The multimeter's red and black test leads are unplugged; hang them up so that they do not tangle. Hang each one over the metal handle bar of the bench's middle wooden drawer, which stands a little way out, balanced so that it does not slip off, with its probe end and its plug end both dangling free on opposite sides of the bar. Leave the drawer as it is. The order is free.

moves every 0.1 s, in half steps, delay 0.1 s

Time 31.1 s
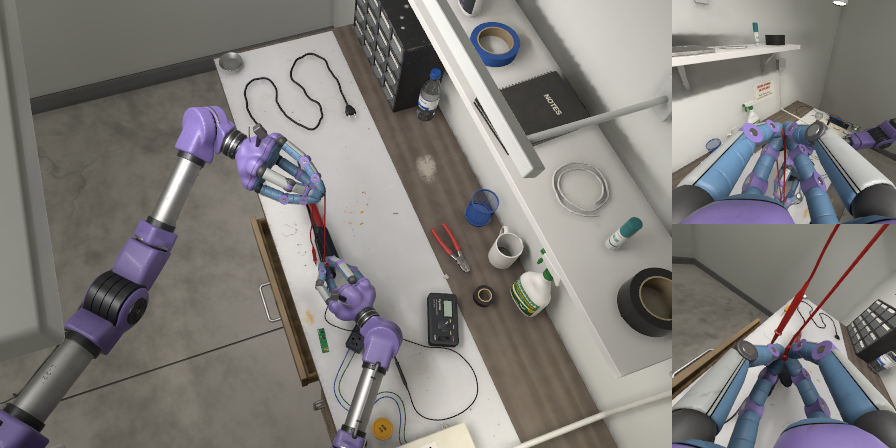C564 R503867397449524583585526545004t500487678i515502678m502511676r491498676 L495768399587518454478430432000t500508679i508497679m498488681r489499680

Rt502515491
R500500500500500500500t502515491i478490486
Rt502515491m498491495
Rt502515491
Rt500514491i478490486m497491495r510505494
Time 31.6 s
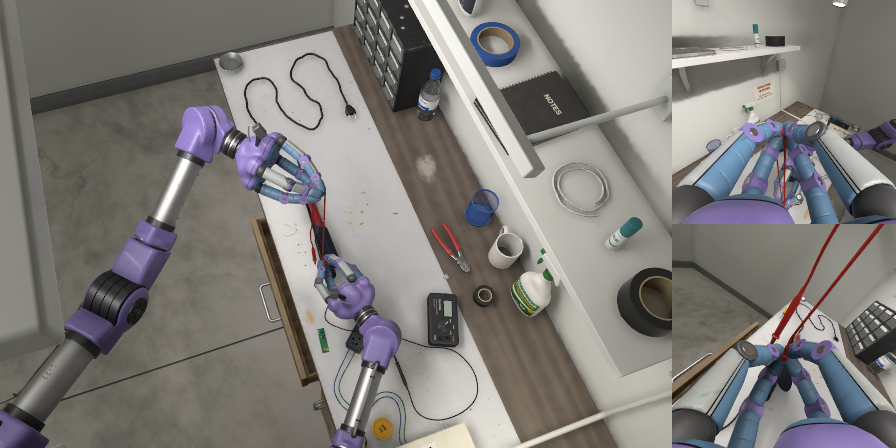C564 R502865398449523583585527545004t500488678i514502678m502511676r490498676 L495768399587518454478430432000t500508679i508497679m498488681r489499680

R500500500500500500500r509505494
Rm497492495
Ri479490486m496492495
Rr509504494
Rt500513491
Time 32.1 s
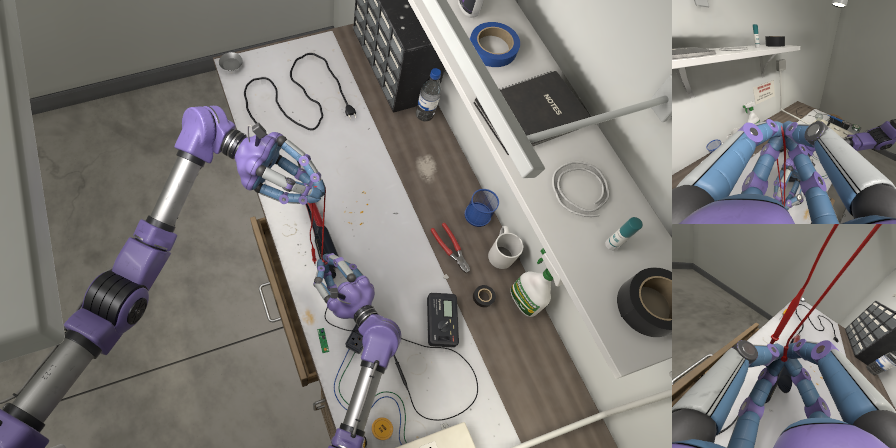C564 R502865398449522583585527545004t500488678i514501678m502511676r490499676 L495768399587518454478430432000t500508679i509497679m498488681r489499680

R505512497499500496500t500507495i489495493m498496497r504503497
R510526491497498495500t500499500i500498500m499501500r499502500
R512532489496498493500t500496500i503499500m499503500r496502500
R508524492t500495500i504499500m499506501r493501501
R503508497t500490500i508499499m499511501r488501501
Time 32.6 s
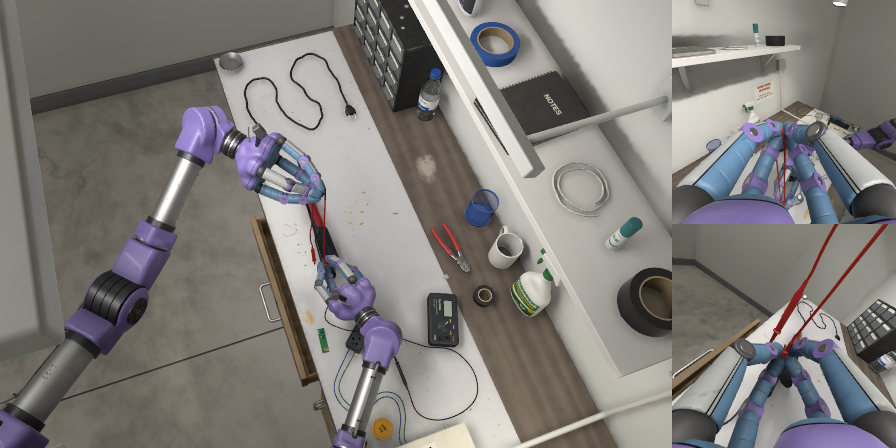C564 R503869397449525582585526545008t500485678i517501679m501512676r488500676 L495768399587518454478430432000t500508679i509498680m499489681r490499680

Rt500489501i510499501m499511502r487501502 L500504500500502500500
Rm499509502r490501502
Rm499506502 L500500500500500500500
R503498497499500498500 L496500501
R509498494499498496500m500502501r499499501 L492498500
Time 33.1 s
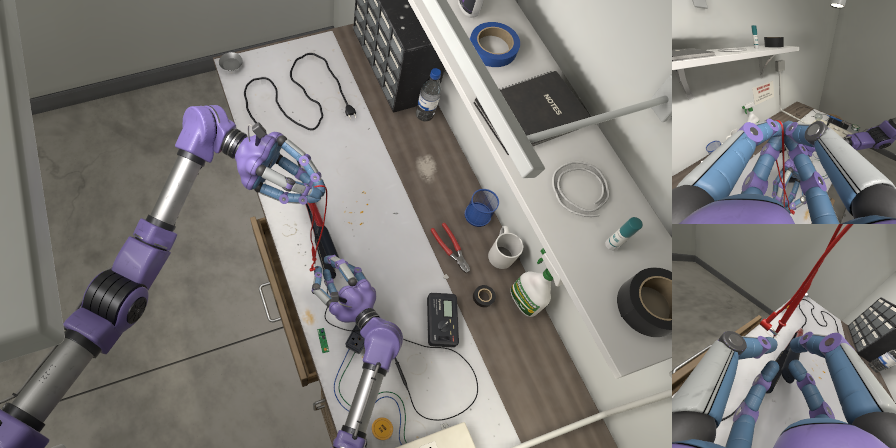C564 R503870396449526582586525545033t500473679i526500679m499525678r474501678 L495768399587517453477430432000t500508679i509498680m499489681r490499680

R519496485496494491500 L483496498
R529492476494490485500t500501500m501500501 L474492496502498501500
R537490466493488481500 L462490495503498503500
R545488457490486476500 L449488493503498503500
R550486454489486472500 L438490491503496503500
